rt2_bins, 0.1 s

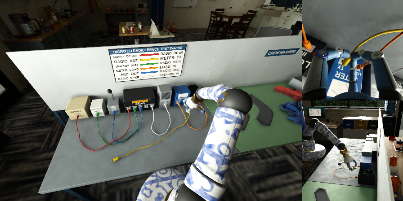R 635 -262 39, 42 0 -91, -1 100 -1, 4, tips 0 -15 133, 3 2 131, -9 7 132. Base. Head -10 42. Camera 23 137 721, 73 -13 -67, -17 -99 0

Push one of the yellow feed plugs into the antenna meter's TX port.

0 130 128 123 128 128 128 255 128 128 128 128 128 128 128 128 128 128 128 128 128 128
